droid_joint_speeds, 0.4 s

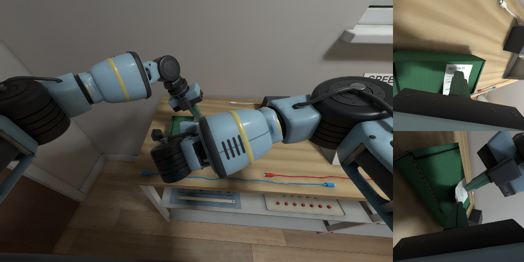R joints 126 2 -107 107 38 -106 24, 540 7 97, 82 -24 -52, 53 -2 85, 0. L joints 123 17 -93 66 114 -66 41, 628 7 88, -2 -50 -86, -4 -86 50, 0. Torso joints 313. Base. Camera 222 3 452, 67 3 -74, 4 -100 0

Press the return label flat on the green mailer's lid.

[-0.02, 0.00, -0.02, -0.01, -0.02, 0.01, 0.01, 1.00, -0.05, -0.03, 0.00, -0.06, -0.01, 0.01, -0.06, 1.00, 0.000, 0.000, 0.000, 0.000]
